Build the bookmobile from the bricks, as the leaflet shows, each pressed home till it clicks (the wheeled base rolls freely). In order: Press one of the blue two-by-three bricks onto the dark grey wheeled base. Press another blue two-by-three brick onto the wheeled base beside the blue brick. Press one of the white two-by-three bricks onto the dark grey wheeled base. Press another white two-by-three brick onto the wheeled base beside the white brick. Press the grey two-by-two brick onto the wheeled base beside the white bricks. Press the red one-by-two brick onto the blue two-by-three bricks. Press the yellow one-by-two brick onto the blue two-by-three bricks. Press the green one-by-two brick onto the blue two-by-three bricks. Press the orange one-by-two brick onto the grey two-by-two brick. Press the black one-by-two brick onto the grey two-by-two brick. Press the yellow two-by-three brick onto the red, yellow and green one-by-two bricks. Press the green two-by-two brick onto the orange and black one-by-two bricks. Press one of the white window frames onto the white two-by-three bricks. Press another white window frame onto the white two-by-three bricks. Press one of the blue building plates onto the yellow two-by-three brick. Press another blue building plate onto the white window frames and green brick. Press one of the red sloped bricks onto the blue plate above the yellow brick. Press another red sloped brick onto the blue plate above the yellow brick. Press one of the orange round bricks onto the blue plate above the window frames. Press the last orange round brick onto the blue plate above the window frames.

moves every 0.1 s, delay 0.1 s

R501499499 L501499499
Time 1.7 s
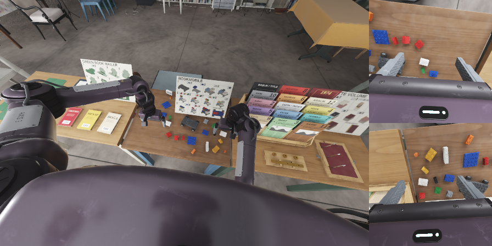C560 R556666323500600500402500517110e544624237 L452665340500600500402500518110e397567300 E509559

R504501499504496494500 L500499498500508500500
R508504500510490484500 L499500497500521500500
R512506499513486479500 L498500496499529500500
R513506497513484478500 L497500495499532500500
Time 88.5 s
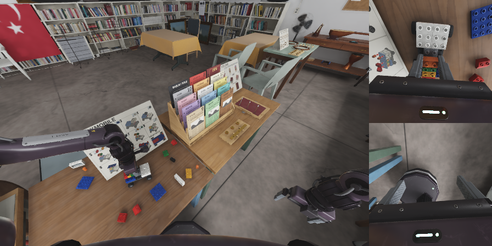C546 R609659271500600499577500436110e625547212 L432666316500600500537500407030e380561277 E500546

L499503499e503497504
L499503500e502502502
L499504499
L499505499
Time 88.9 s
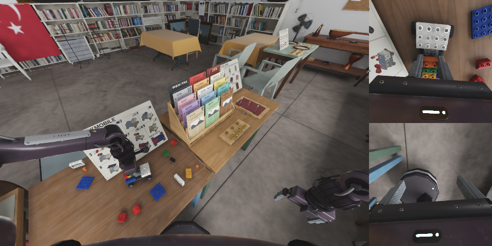C546 R609659271500600500577500436110e624547212 L432667316500600500537500407030e381560278 E500546

hold
hold
L498501499
L498500499500500500510
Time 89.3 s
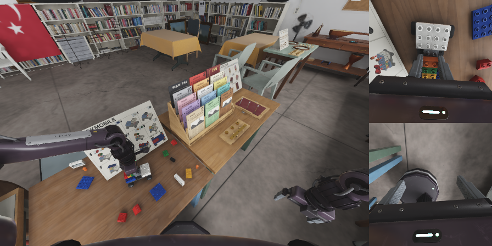C546 R609659271500600499577500436110e625547213 L432668316500600500537500407030e381561278 E500546

hold
hold
hold
L500497499
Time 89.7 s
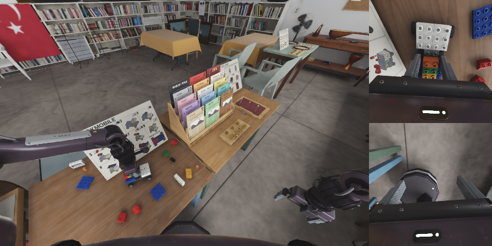C546 R609659271500600499577500436110e625547212 L432668316500600500537500407040e381560278 E500546

L500487499
L502478500500499500500
L513480506500494500500
L527487513500490500506
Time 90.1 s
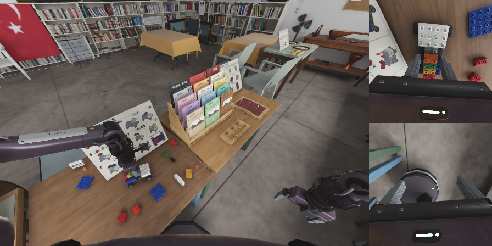C546 R609659271500600500577500436110e625547212 L433661317500600500539500408040e380559277 E500546

L539497520500486500500
L545505523500484500500
L547509524500484500500
L547509524500483500500e546510531
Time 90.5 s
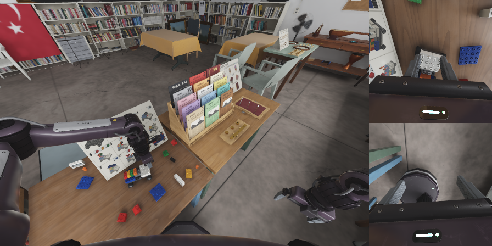C546 R609659271500600499577500436110e625547212 L451661326500600500558500418046e392560289 E500546

L547511523501483500500
L545512522501484499500
L538512519501486499500
L529511516501489500500
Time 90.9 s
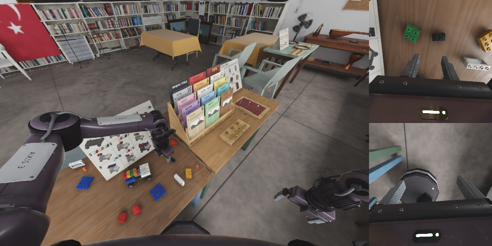C546 R609659271500600499577500436110e624547212 L471667336500600499576500436046e412566300 E500546

L519510510501493500500
L509508504501496499500
L502504501501498499500
L500500500
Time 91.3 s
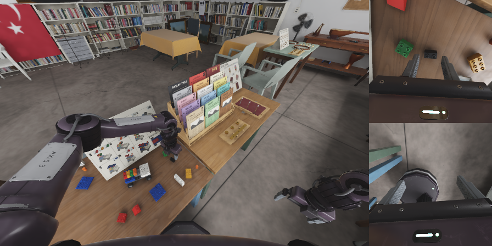C546 R608659271500600499577500436110e624547212 L479671340500600500583500444046e422570303 E500546

L500499499500500500500
hold
L499501499
L499507499
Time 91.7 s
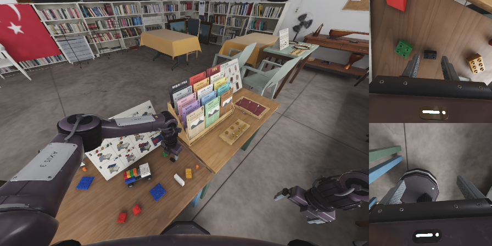C546 R609659271500600499577500436110e624547212 L479671340500600500583500444046e423570303 E500546

L499514498
L499517498
L499516499
L499512500
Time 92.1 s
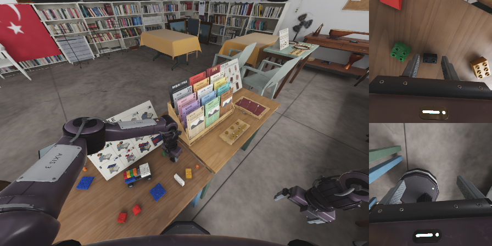C546 R609659271500600499577500436110e624547212 L479677340500600500583500444046e425573302 E500546

L499507499
L499503498
hold
hold
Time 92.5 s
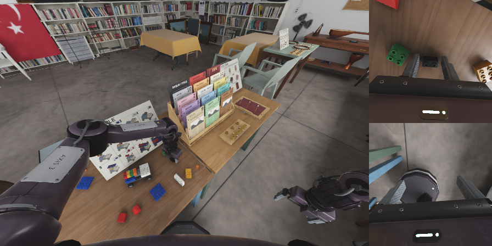C546 R609659271500600499577500436110e624547212 L479680340500600500583500444046e426575302 E500546

L500499499500501500460
L500499499500501500460
L499499499500500500460
L499500499500500500460
L499500499500500500469
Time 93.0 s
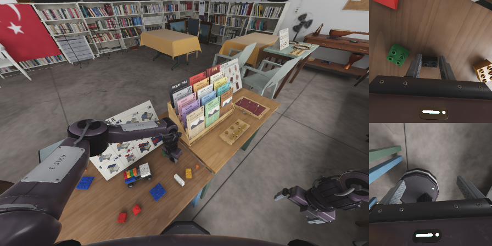C546 R609659271500600499577500436110e624547212 L479680340500600500582500443031e426575302 E500546

hold
L499493499
L499481499
L493473496501503500500
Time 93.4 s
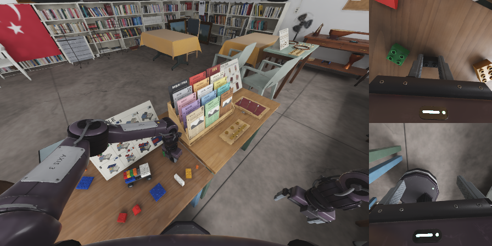C546 R609659271500600499577500436110e624547212 L479679339500600500582500443030e426575302 E500546

L483473491500508500500
L472476485499512500500
L462480480500515500500
L456483477500516499500
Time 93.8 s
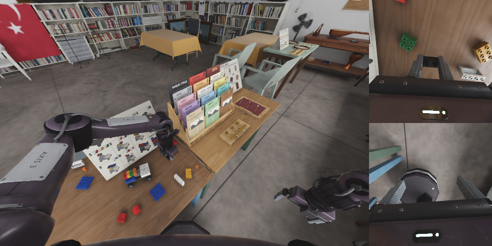C546 R608659271499600499577500436110e624547212 L472668336500600500575500434030e415568301 E500546

L455485476499516500500
L455488475499516500500
L455489476500516500500e462485473
L458491478500515500500
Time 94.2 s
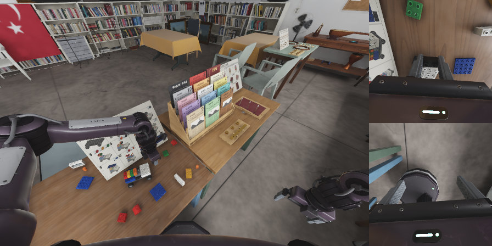C546 R609659271500600499577500436110e625547212 L453661326500600500557500418030e396561292 E500546

L465494480499513500500
L474499485499510500500
L484503491500506501500
L492504496500503501500
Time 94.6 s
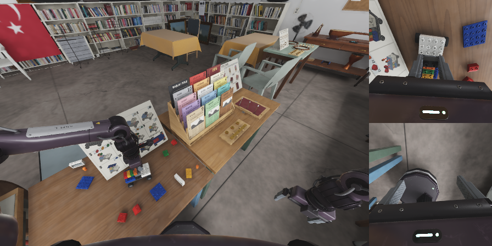C546 R609658271500600500577500436110e625547212 L438659318501600500539500408030e383557281 E500546

L497504499
hold
hold
hold
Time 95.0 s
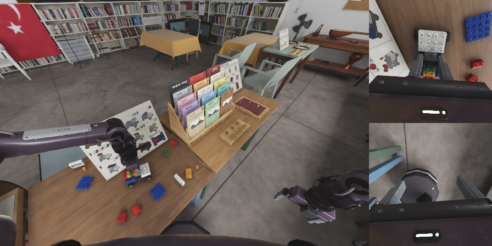C546 R609658271500600499577500436110e625547212 L436660317500600500537500407030e382558280 E500546

L500502499
L500504499
L500507499
L499509499
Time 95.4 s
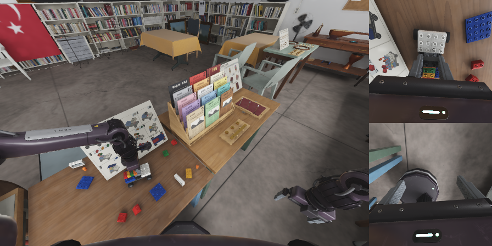C546 R609658271500600499577500436110e625547212 L436662317500600500537500407030e383558280 E500546

L498509499
L498506498
L498504498
L498503499
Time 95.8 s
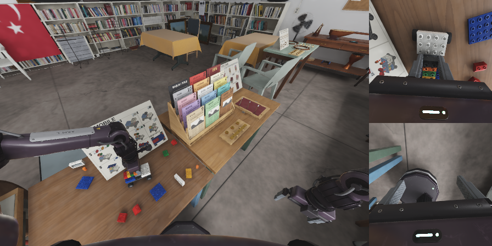C546 R609658271500600499577500436110e625547212 L436665317500600500537500407030e383560280 E500546

L499502499
L500502499
L500503499
L499503499
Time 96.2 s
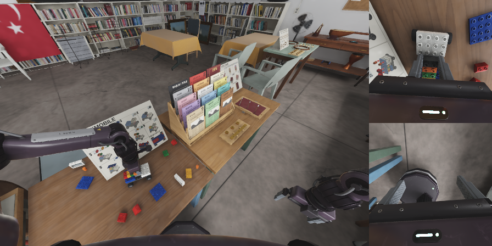C546 R609658271500600499577500436110e625547212 L436666317500600500537500407030e383560280 E500546

L499505499
L499506499
hold
hold
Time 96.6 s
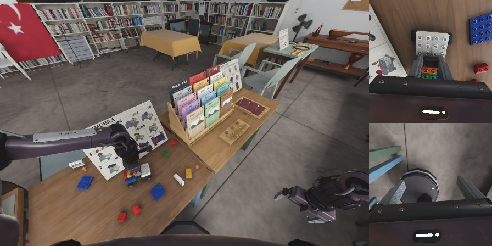C546 R609659271500600500577500436110e624547212 L436667318500600500537500407030e383561281 E500546

hold
L498502499
L498500499500500500510
hold
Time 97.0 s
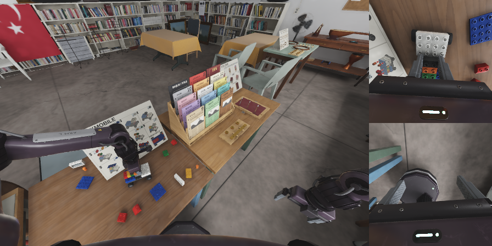C546 R609659271500600499577500436110e624547212 L435667317500600500537500407030e383561281 E500546

hold
hold
hold
hold
L500497499
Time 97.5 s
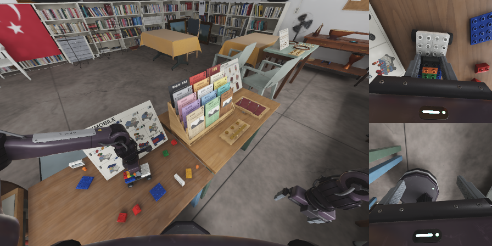C546 R609658271500600499577500436110e625547212 L435667317500600500537500407040e383561281 E500546

L499488499
L502478499500499500500
L515479499500491500500
L531485499500482500506e516497518
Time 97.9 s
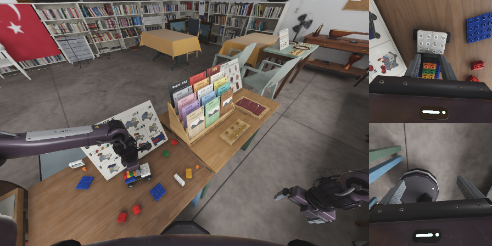C546 R609658271500600499577500436110e625547212 L437661317500600500539500408040e383559280 E500546

L544494500500477500500e527503527
L553501501500474500500e535509531
L555506500500472500500e539513530
L555507500501472500500e542515527
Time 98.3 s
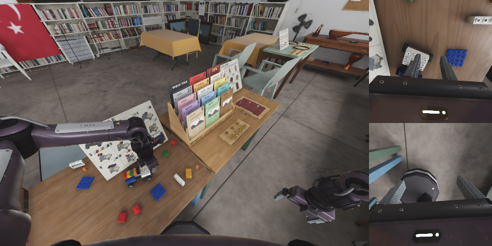C546 R609659271500600499577500436110e625547212 L457660317500600500570500428043e393560290 E500546

L554507499501472500500e544517523
L553507499500472499500e545516519
L554508499500472499500e548514516
L552509499500473500500e551507514
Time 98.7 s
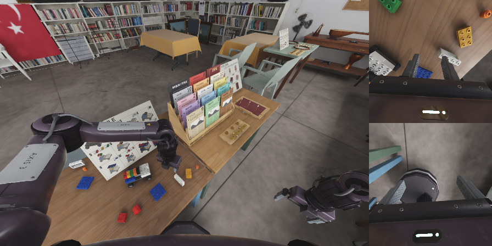C546 R609659271500600499577500436110e624547212 L482663317500600500593500464046e413567300 E500546

L545509500501476500500e545506509
L535509500501481500500e536509504
L522508499501487499500
L511507499501492499500
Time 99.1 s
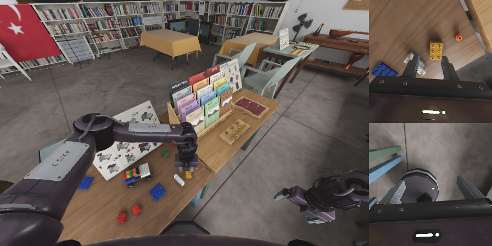C546 R608659271499600499577500436110e624547212 L500668317499600500600501497046e432571304 E500546

L504503500
hold
L499500499500500500500
L499500499
L499501499
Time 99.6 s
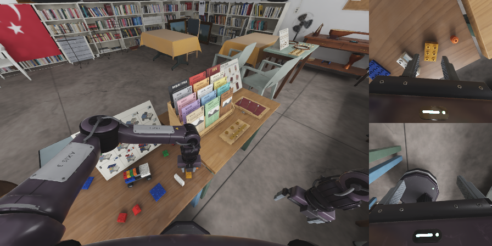C546 R609659271500600499577500436110e624547212 L502669317500600500600500502046e435573304 E500546

L500510500
L500519500
L499521499500501500500
L499518499
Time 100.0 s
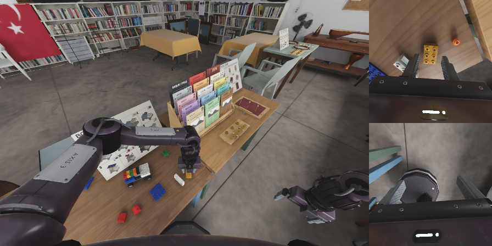C546 R609659271500600499577500436110e624547212 L502674318500600500600500502046e437575303 E500546

L499512500
L499507499501500499460
L499503499500500499460
L499500499500500500460
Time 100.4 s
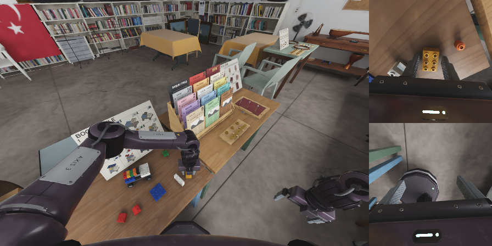C546 R608659271500600499577500436110e624547212 L502680318500600500600500501046e437578303 E500546

L500499499500500500460
hold
hold
L499498499
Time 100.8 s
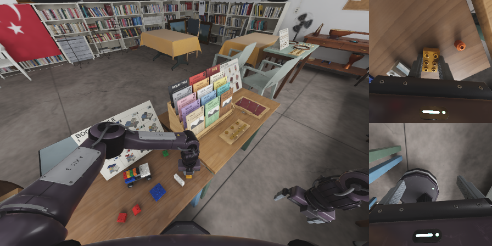C546 R608659271500600499577500436110e624547212 L502680318500600500600500501030e438579303 E500546

L498492499
L498484499
L499475499
L497470499500501500500
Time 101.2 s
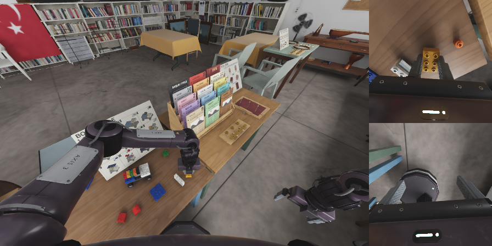C546 R608659271500600499577500436110e624547212 L502675317500600500600500501030e436577303 E500546

L485472499500507500500
L471477497500515500500
L456484496500520500500
L447489495500522500500
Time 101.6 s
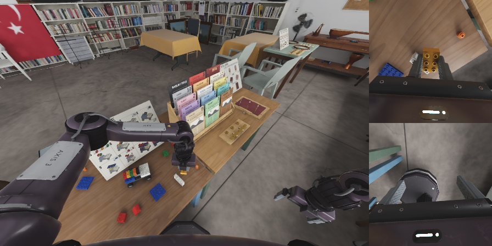C546 R608659271499600499577500436110e624547212 L493664317500600501599500485030e428570304 E500546

L444492495499523500500e455482488
L444494495499524501500
L445494495500524500500
L444495494500523500500
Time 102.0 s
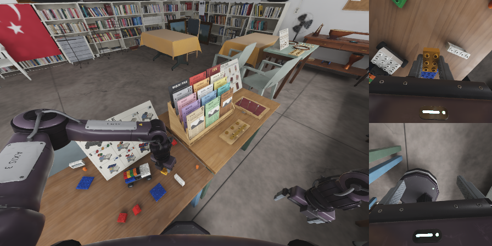C546 R609659271500600499577500436110e624547212 L469661316500600500587500451030e407562299 E500546

L444495494500523500500
L444495495500524500500
L444496495500524501500
L445497495500523501500
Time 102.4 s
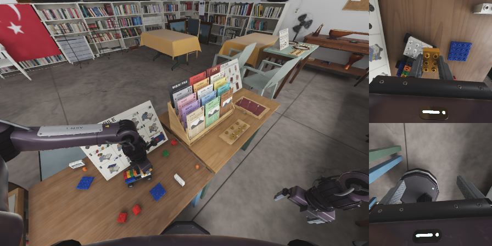C546 R609659271500600499577500436110e625547212 L445659314500600500564500423030e388557285 E500546

L453499496499520500500
L462501496499516500500e484495476
L474503498500511500500e491496486
L486504499500507501500
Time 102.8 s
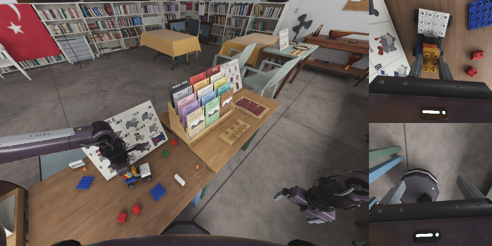C546 R609659271500600499577500436110e625547212 L426659313500600500541500409030e377555272 E500546

L494504499
L498503499
hold
L500500499
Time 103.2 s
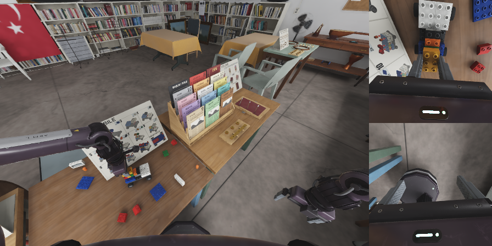C546 R609659271500600499577500436110e625547212 L423661313500600500537500407030e375555270 E500546

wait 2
L500500499501500499500
L500501498
L499503498
L499504499
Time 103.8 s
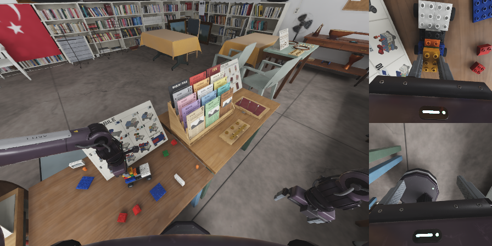C546 R609659271500600499577500436110e625547212 L423661312500600500537500407030e375555270 E500546

L500503500
L500503499
hold
hold
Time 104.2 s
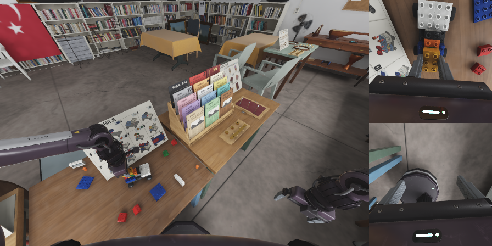C546 R609659271500600500577500436110e625547212 L424662313500600501537500407030e375555270 E500546

hold
L498504499
L499505499
L499506499
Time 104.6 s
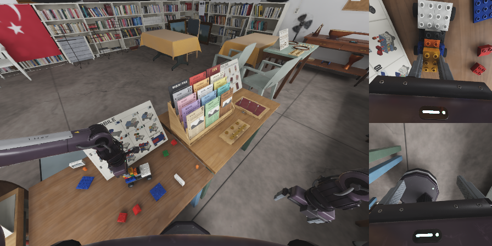C546 R609659271500600499577500436110e625547213 L424662313500600501537500407030e375555270 E500546

L498508498
L497509498
L497508498
hold
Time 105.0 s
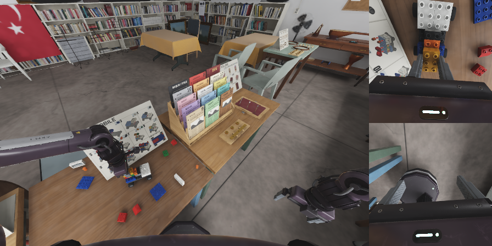C546 R609659271500600500577500436110e624547213 L424663313500600501537500407030e375556271 E500546

hold
hold
L498504498
L498501498500500500510
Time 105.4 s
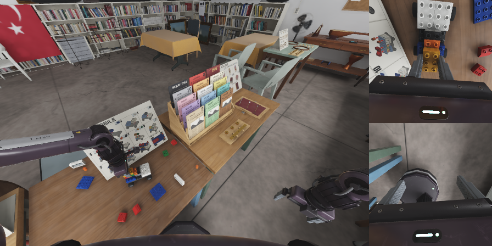C546 R609659272500600500577500436110e624547213 L423663313500600500537500407030e375556271 E500546

L498500498
hold
hold
hold
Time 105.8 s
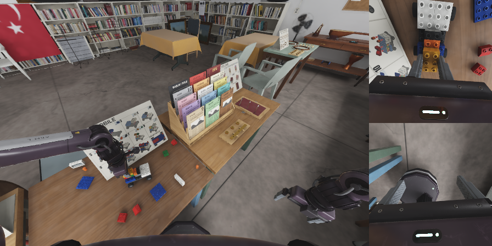C546 R609659271500600499577500436110e625547212 L424663312500600500537500407032e376556270 E500546

hold
L499497499
L499487499
L501478501
